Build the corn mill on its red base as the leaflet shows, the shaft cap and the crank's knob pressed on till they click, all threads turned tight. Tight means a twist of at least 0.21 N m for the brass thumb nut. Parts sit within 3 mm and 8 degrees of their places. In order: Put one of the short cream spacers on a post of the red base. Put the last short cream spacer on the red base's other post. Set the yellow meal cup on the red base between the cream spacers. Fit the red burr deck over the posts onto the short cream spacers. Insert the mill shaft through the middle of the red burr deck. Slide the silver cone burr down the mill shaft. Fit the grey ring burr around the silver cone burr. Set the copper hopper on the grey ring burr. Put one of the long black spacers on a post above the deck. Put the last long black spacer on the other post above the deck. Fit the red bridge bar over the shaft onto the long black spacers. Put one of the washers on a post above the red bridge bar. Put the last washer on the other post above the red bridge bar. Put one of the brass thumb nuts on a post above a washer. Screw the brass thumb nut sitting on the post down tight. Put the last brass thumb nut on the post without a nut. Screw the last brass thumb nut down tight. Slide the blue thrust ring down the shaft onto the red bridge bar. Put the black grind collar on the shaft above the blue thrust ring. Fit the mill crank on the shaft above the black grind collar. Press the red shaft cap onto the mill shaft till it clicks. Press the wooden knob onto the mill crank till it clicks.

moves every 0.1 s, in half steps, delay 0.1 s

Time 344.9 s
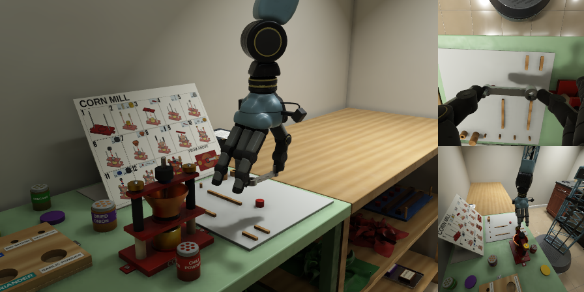C517 R525573459502600503428503431090t500441676i530609669m500554678r470609669e565398450

R466424483t500513499i500495503m500482498r500497502
R443446472t500514499i500495503m500481498r500496502
R422460463i500495503m500479498
R411462456t500515499i500496502m500477497r500496502e469494480
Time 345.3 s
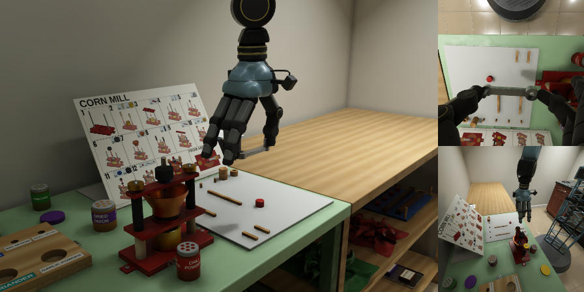C517 R517558455502600502428503431089t500442676i530603672m500554678r470604672e571388445

R410460453i500496502m500476497r500495502e466494478
R408454453t500516499i500495502m500475497r500494503e468492476
R408454453500498500500
R410456454i500496502r500496502
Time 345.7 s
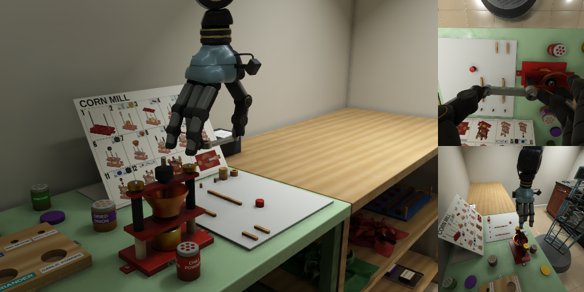C517 R499550446502600502428503431089t500442676i530598675m500554678r470598674e564386441

R416460459
R429474464
R450494474
R471508485
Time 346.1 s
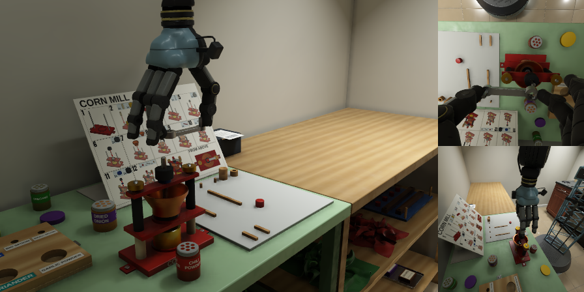C517 R483543438503600502428503430089t500442676i530595676m500554678r470596676e557385435

hold
hold
hold
hold
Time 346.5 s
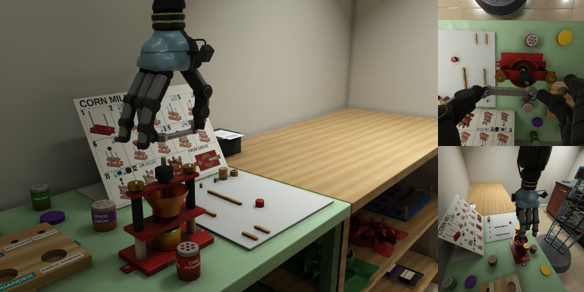C517 R481544437502600502428503430089t500442676i530595676m500554678r470596676e554387435

R500516500498500501500
R503532501
R504542500497500499500
R503536501
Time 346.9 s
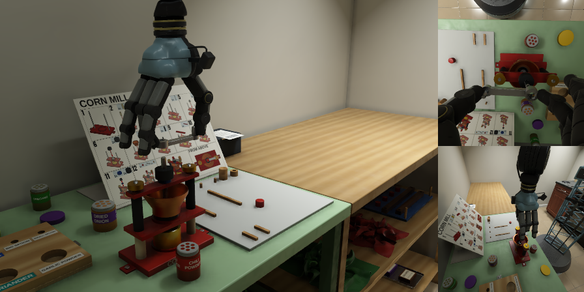C517 R481548437502600501428503430089t500442676i530595676m500554678r470596676e553389436

R502528499498500501500
R500518500e497514510
R502510499e498510507
Re499504503
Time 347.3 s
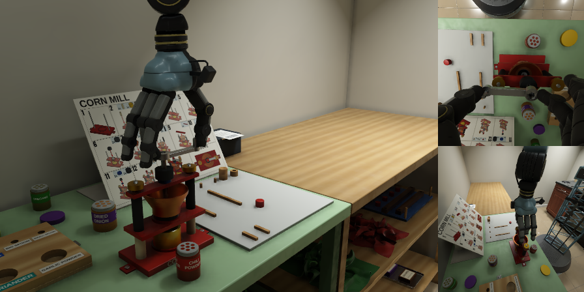C517 R481554437502600500428502430089t500442676i530595676m500554678r470596676e551393438

hold
hold
hold
hold
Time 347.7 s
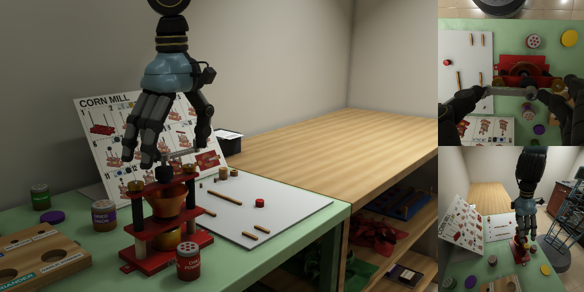C517 R481554437502600500428502430089t500442676i530595676m500554678r470596676e551394438

hold
R500514500
R500528500
R500526500
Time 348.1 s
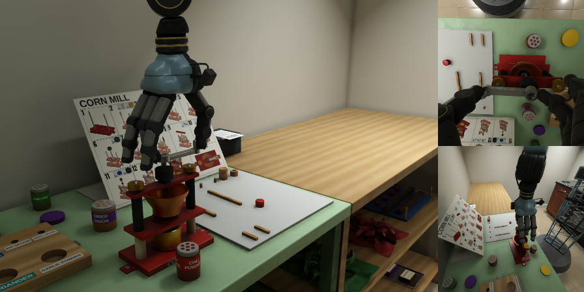C517 R481555437502600500428502430089t500442676i530595676m500554678r470596676e551394438

hold
hold
hold
hold
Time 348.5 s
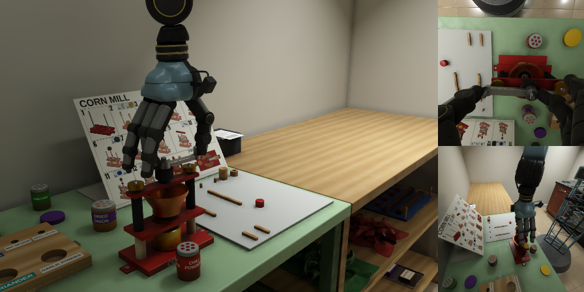C517 R481558437502600500428502430089t500442676i530595676m500554678r470596676e549396439

hold
hold
R500500500t500508500m500488499
Rt500501500m500499500
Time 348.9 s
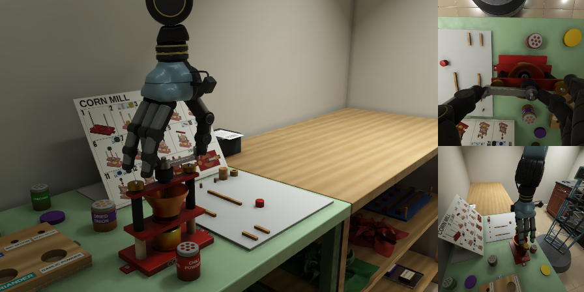C517 R481558437502600500428502430089t500442676i530595676m500554678r470596676e549396439

Rt500499500m500501500
hold
Rt500499500m500501500
Rt500499500
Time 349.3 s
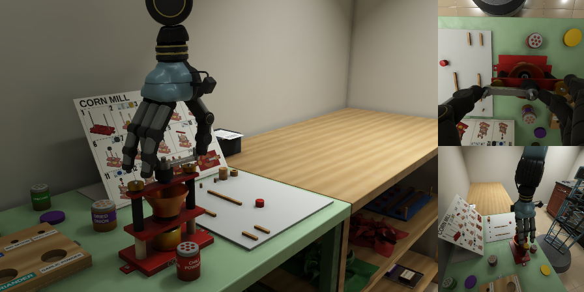C517 R481558437502600500428502430093t500440676i530595676m500556678r470596676e549396439

R500492500
R500480500
R500472500
R502470499
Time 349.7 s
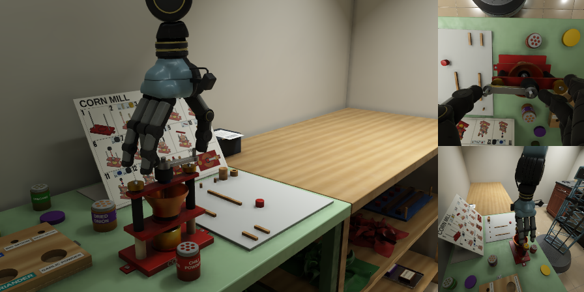C517 R481556437502600500428502430094t500440676i530595676m500557678r470596676e550395439

R500478500t500495500i500514492m500503500r500514492
R500488500t500492500i500520489m500507500r500517491
Rt500492500i500520488r500516490
Ri500515489r500515490
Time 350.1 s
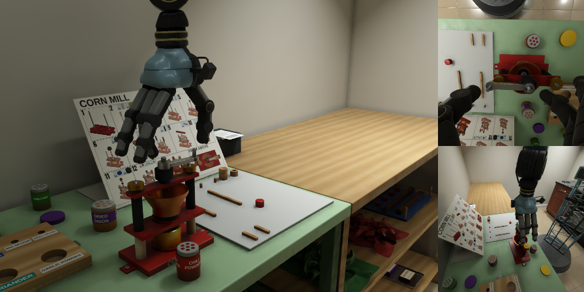C517 R481552437502600500428502430103t500435676i530611668m500561678r470609669e552392438

Rt500498500i500510492r500512490
Ri500507494r500509493
Rt500499500i500504496r500504497
R503488503500502500500t500501500m500496500
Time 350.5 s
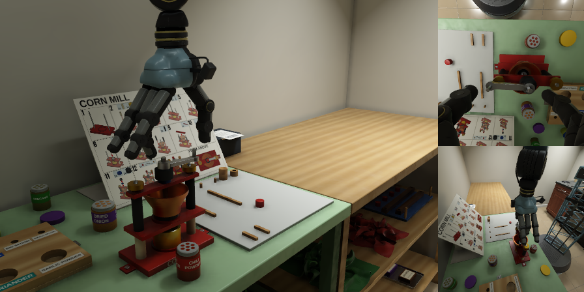C517 R481552437502600500428502430109t500431676i530623658m500563678r470621660e552392438

R507468508t500504500m500493500
R523458521500506500500t500508500m500490500
R542466538500510500500t500511500i500501500m500489500e549474512
R561486556500514500500t500510500m500489500e554484520
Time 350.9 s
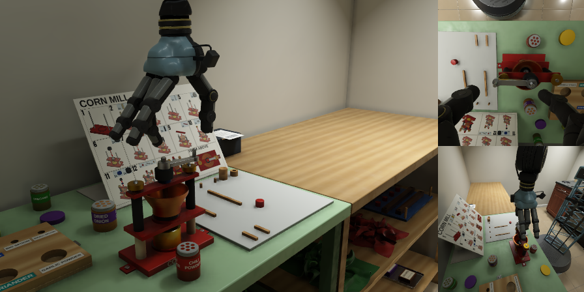C517 R484546440502600501426502432096t500436676i530624657m500555678r470623658e555389437

R573504569500516500500t500508500m500488500e557492526
R578516573500518500500t500507500m500488500
R580522573499520503500t500507500m500488500
R578524571499520503500t500508500m500489500
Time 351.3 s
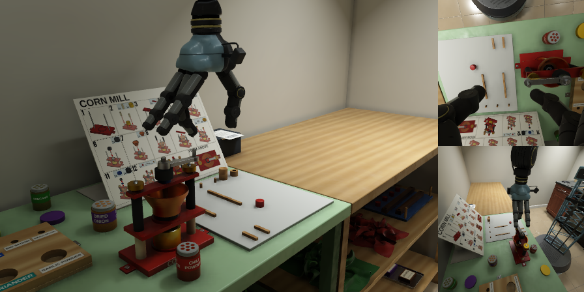C517 R498547453502600500419502441073t500445676i530625657m500541678r470623658e566386442

R578526571501518502500t500509500m500489500
R572538567500516500500t500511500m500495500
R563558560500514500500t500512500m500495500
R552578549500512500500t500512499
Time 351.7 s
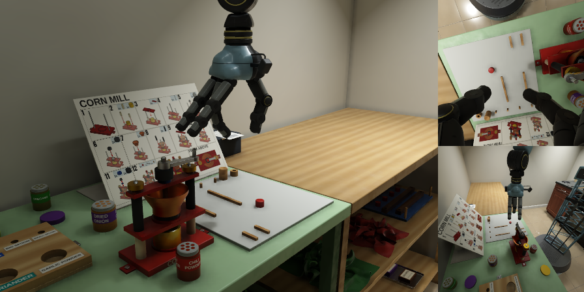C517 R513554467500600499412500452052t500456676i530625657m500531678r470623658e575388448

R543590540502510499500t500512499e495558538
R535596532502508499500t500505499i500499501m500492498r500501499e486566537
R532598529503508501500t500515496i500496503m500474491r500498502
R526598524501506502500t500502500i500500499m500501500r500501499
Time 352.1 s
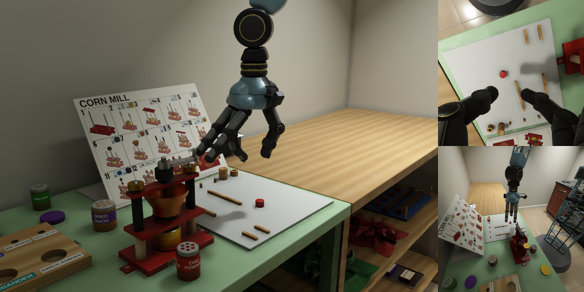C517 R522572475500600499409500458034t500467675i530624657m500524677r470623659e576400456

R520594518501504502500t500504500i500501499m500501501
R513580512t500498502i500503498m500514504r500503497
R507562508502502499500
R503536501r500503497
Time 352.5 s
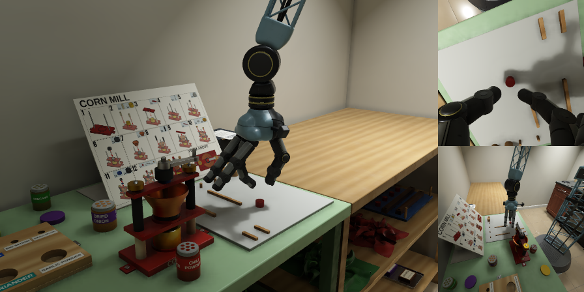C517 R526589478500600499408499460029t500471675i530625657m500524677r470622659e572414462

R502516499r500504496
hold
Ri500501499
hold
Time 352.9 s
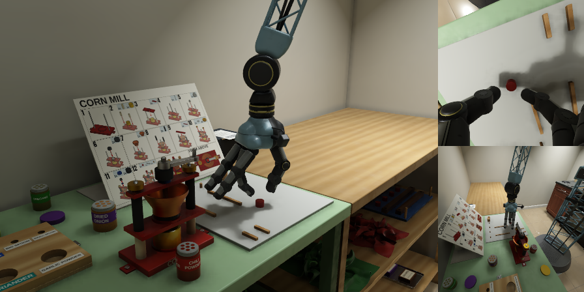C517 R526593478500600500408500461034t500470676i530624658m500527678r470622659e569418462

R497504499
R500518500
R500534500i500502498
R502540499
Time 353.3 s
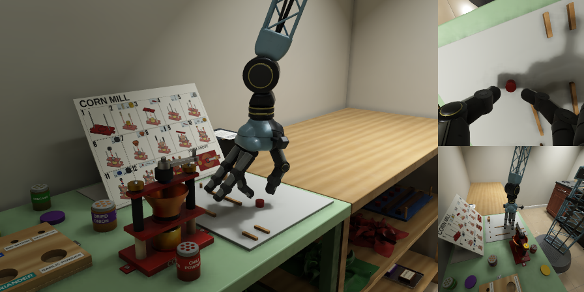C517 R526595479500600500408500461034t500470676i530623658m500527678r470622659e569419462

R499532498
R500518500
R500506500
hold
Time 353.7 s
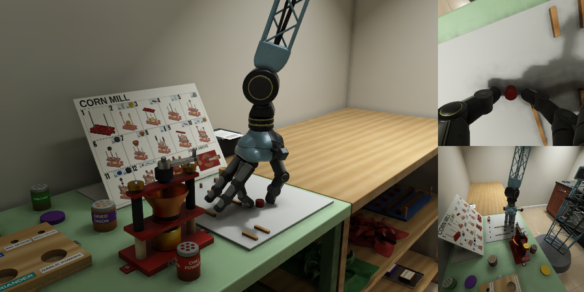C517 R526600478500600500408500461033t500471676i530623659m500527678r470622659e566424463

hold
Rt500502500i500502498m500499500r500503497
Rt500505500m500496500
hold
Rt500505500m500496500
Rt500505500m500496500
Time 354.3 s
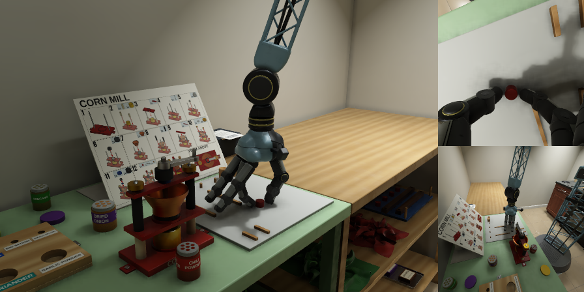C517 R526600478500600500408500461026t500474676i530622660m500524678r470621660e566424463

Rt500505500m500496500
Rt500505500m500496500
Rt500505500m500496500
Rt500503499m500496499r500503497
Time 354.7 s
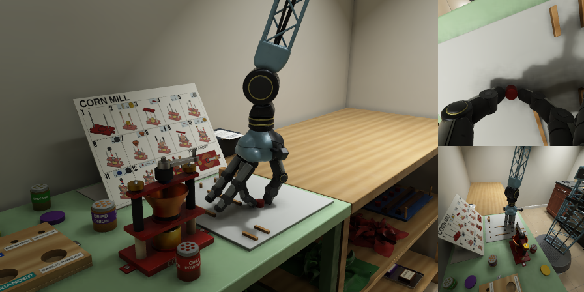C517 R526600478500600500408500461019t500479676i530622660m500521678r470621660e566424463

Rt500508497i500499500m500488496r500500499
Rt500512495i500495504m500480492r500496503
Rt500513494i500493506m500479491r500494505
R500496500t500514494i500494504m500478491r500495504
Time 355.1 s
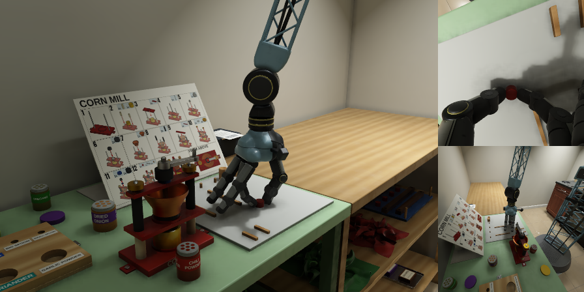C517 R526600478500600500408500461015t500480676i530616665m500519678r470615665e566424463

R499478498i500495503r500496503
R497456497501502502500i500496503r500496502
R487432488501506502500i500492505r500497502
R477416479500510500500i500493504r500498501e511432477
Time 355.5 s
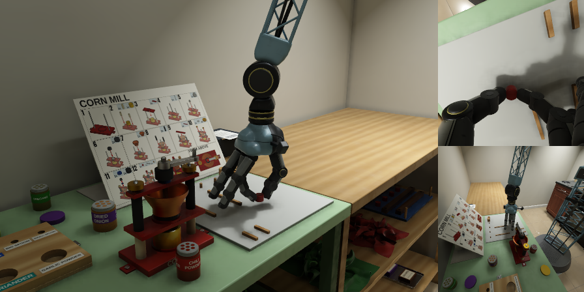C517 R526595478499600500408500462015t500481675i530610669m500519678r470609670e567420462

R465406468499514498500i500497502r500495503e508424469
R463402463499518498500i500497501e503422463
R457398460498520501500e501422457
R457400458498520501500i500498501r500496502e500424453
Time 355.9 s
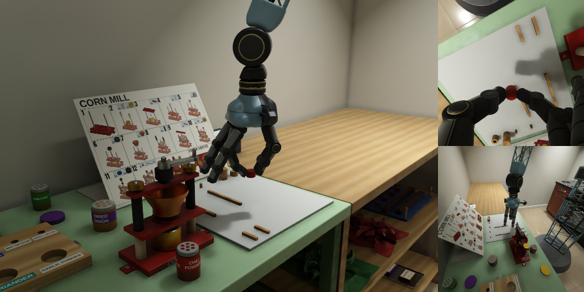C517 R519576472500600501404500472015t500481675i530603673m500519678r470605672e568405456

R451406454497522499500i500496502e492430450
R443416449499526498500e482440447
R433430440499530498500r500497501
R425444432500534500500t500513495i500497501r500497501
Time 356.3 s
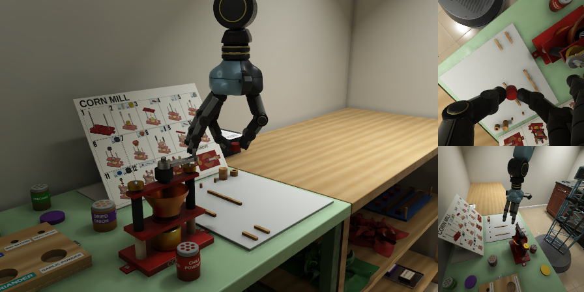C517 R508558462500600500401500488015t500481675i530599675m500519678r470601674e566391445

R422454427500536500500r500497501
R418462424498536501500i500497501r500496502
R418464424498536501500
R419468426500536500500
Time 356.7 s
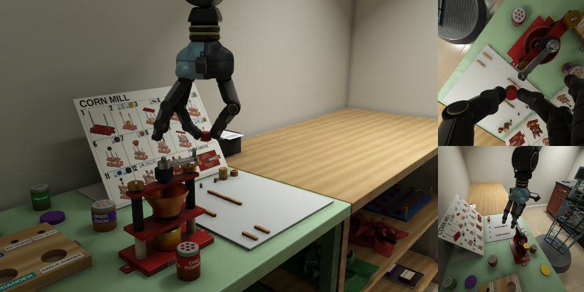C517 R493549448500600500401500513015t500481675i530595676m500519678r470596676e556383432

R422470429500534500500
R428476433500532500500e457494452
R448492451498524501500e465502470
R467508469498516501500e470510483
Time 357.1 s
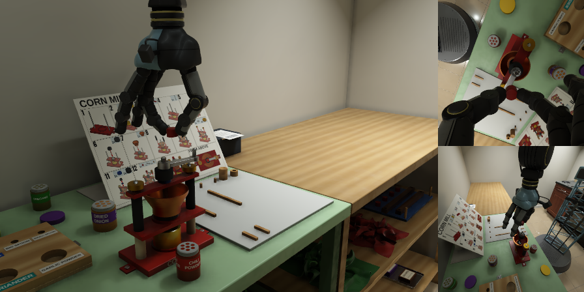C517 R477543434500600500407500536015t500481675i530595676m500519678r470595676e545381421

R484512487e482510492
Re495504498
hold
hold
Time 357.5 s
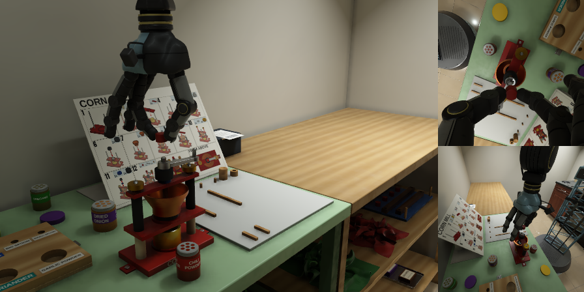C517 R474545431500600500409500540015t500481675i530595676m500519678r470595676e541382418

R502504499
R500518500
R502530499499500498500
R500538500
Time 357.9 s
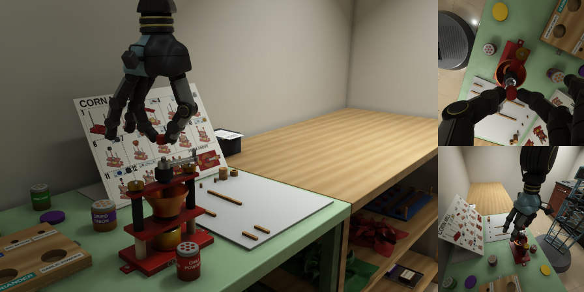C517 R475547431500600500408500540015t500481675i530595676m500519678r470595676e541383418

R500536500501500497500
R502528499
R500518500
hold
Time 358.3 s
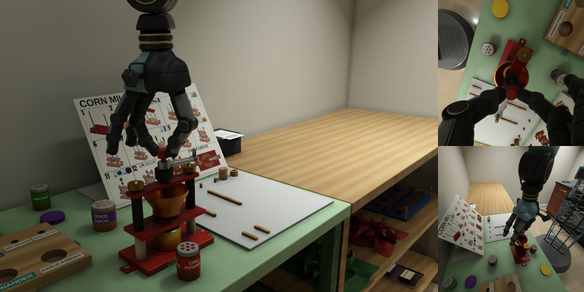C517 R475553431501600500408501540015t500481675i530595676m500519678r470595676e537387419

hold
R500500500
hold
hold
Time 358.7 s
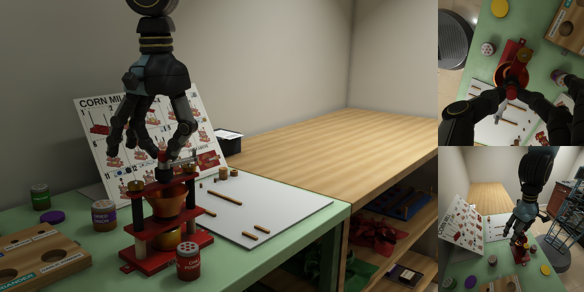C517 R475554431501600500408501540015t500481675i530595676m500519678r470595676e536388419

R500506500t500522490i500503499m500465482r500503498
R500510500t500533483m500451468
R500514500t500534481i500501499m500450466r500501499
R500516500i500498500r500499501
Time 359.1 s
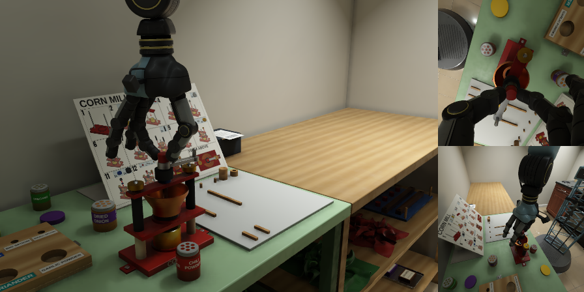C517 R475555431501600500408501540014t500481675i530597675m500518677r470597675e535389419

R500522500i500498501m500451468r500498501
R500528500
R501532502
R501534502
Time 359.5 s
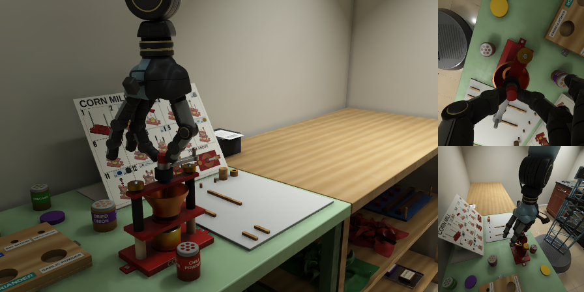C517 R475556431501600500408500540013t500481674i530595676m500518676r470595676e535389419

R503536501
hold
hold
hold
R501524502e497518514
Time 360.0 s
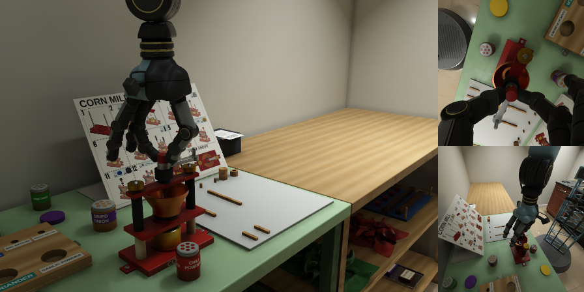C517 R475556431500600500408500540014t500481674i530595676m500518675r470595676e534390419

R501516502e500512513
R503508501e501506508
R503502501e501500502
R502494499e503496501
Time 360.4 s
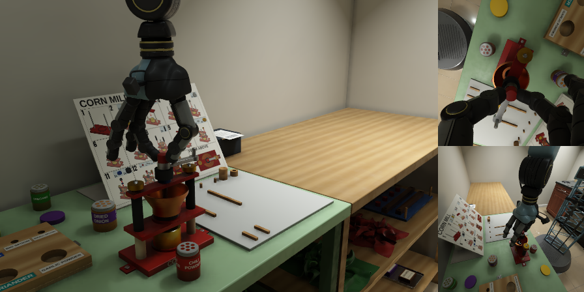C517 R475556431501600500408501540014t500481674i530595676m500518675r470595676e536389420

R502488499e506492498
R501488502e504494499
Re502496499
hold
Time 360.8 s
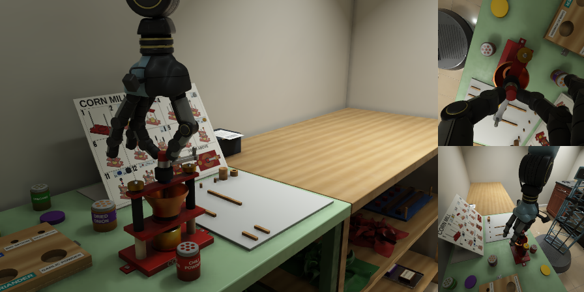C517 R475554431501600500408501540014t500481674i530595676m500517676r470595676e536388420

hold
hold
R502504499
R502510499
hold
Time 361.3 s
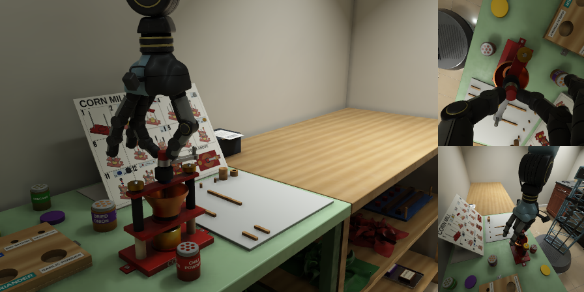C517 R475554431501600500408501540014t500481674i530595676m500517676r470595676e536388420

R500504500
hold
hold
Rt500519492m500473488
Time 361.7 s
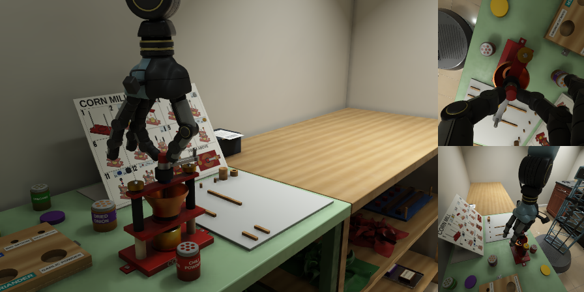C517 R475556431501600500408501540014t500481674i530595676m500517676r470595676e536389420

Rt500500501m500499500
Rt500499500m500500501
R500500500m500500499
Rt500500499m500500499
Rt500500499
Rt500495499i500502499m500504500r500502499
Rt500491500i500515492m500509501r500515492
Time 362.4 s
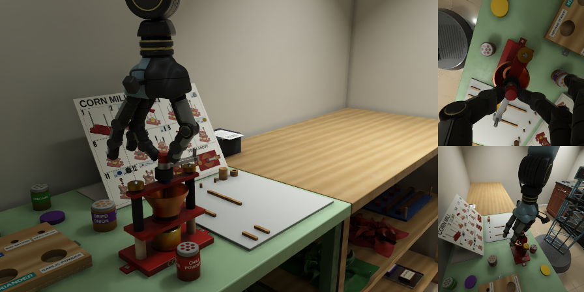C517 R475555431501600500408501540019t500478675i530595676m500520676r470595676e536389420

Rt500491501i500517491m500510502r500520489
Rt500494501i500516490m500506501r500519488
Ri500513490m500502501r500515489
Ri500511491r500510492
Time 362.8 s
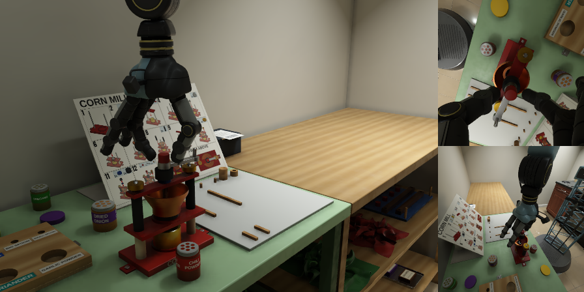C517 R475555431501600500408501540037t500470675i530611668m500529678r470614666e536389420

Ri500509492
Ri500506495r500503497
R501488502
R501468504500498500500
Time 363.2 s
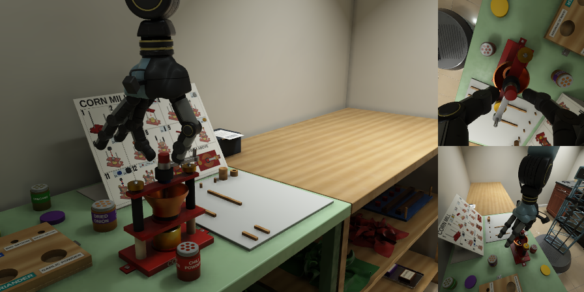C517 R475555431501600500408501540038t500469675i530623658m500529678r470623658e536389420

R506456517500492500500r500501499
R513460536500480500500
R519480563499468498500
R523504585498456501500
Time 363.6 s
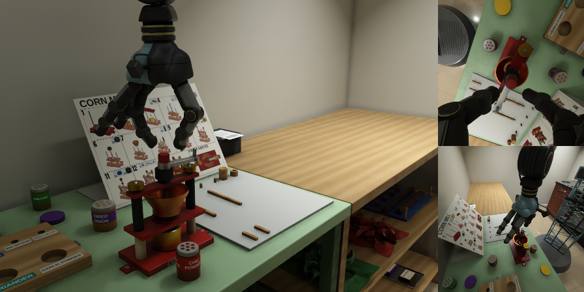C517 R476549435501600500406501534038t500469675i530625657m500529678r470624657e541385421

R529524596498450501500
R531534600500448500500
R530538598500448500500
R529544596500448500500e546558577
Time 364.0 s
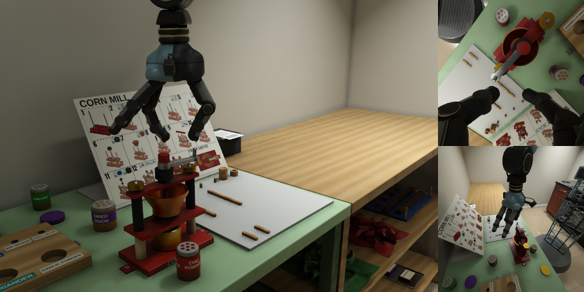C517 R481551453501600500400501502038t500469675i530625657m500529678r470624657e549391435

R530544598501448502500e547562574
R531544600501448502500e547562568
R528544598501450502500e547564564
R527544595501450502500e546568560
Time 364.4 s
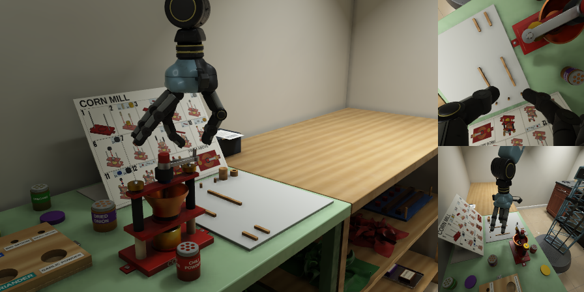C517 R487560472501600500406501466038t500469675i530625657m500529678r470624657e558403450

R529544596501448502500e546568555
R529542596503448501500e545570552
R529544596503448501500
R529544596500448500500
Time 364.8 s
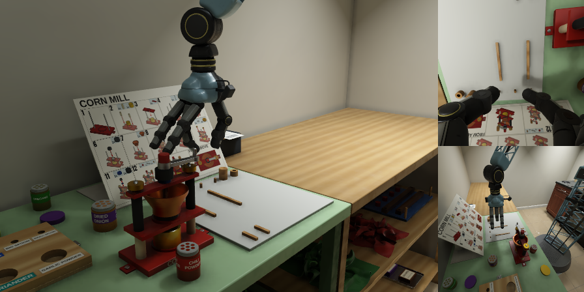C517 R493569491500600500424500435038t500469675i530625657m500529678r470624657e568417461

R528544598500448500500
R528544598501450502500
R528544592503452501500
R528544586503454501500
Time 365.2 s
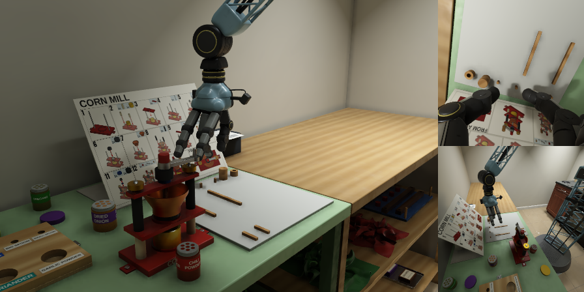C517 R499578511500600499452500412038t500469675i530625657m500529678r470624657e576434469

R520542570503462501500
R513542546500474500500
R507530523502486499500e506538504
R503516507
